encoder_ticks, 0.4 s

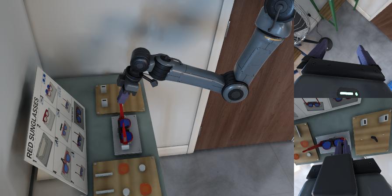R joints 8 4 58 101 0 -89 -13, 338 -651 970, 25 -25 -94, -70 -71 1, 7. L joints 82 33 -105 93 -48 14 -134, 476 45 1015, -10 -51 -85, -97 25 -3, 94. Torso joints 565. Base. Camera 951 -108 1811, -58 -40 -71, -60 80 4
2137,2094,2703,3200,2043,1038,1895,7,2982,2425,857,3104,1505,2203,518,94,565,0,0,2048

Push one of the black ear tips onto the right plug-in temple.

2139,2096,2704,3200,2043,1035,1895,0,2982,2425,857,3105,1505,2203,519,94,564,0,0,2048
